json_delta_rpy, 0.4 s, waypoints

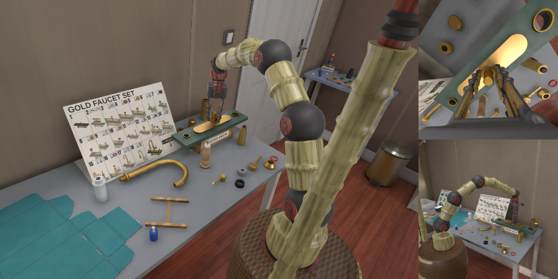R 688 -270 152, 0 0 -100, -63 -77 0, 34. Base. Camera -109 563 818, 57 -59 -57, -67 -74 9

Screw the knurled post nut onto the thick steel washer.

{"arm": {"position": {"x": -0.4, "y": 0.4, "z": -5.4}, "rotation": {"roll": 0.0, "pitch": 0.1, "yaw": -13.0}, "grip": 0.19}, "base": {"forward": 0.5, "left": -0.4, "turn_left": 0.0}}
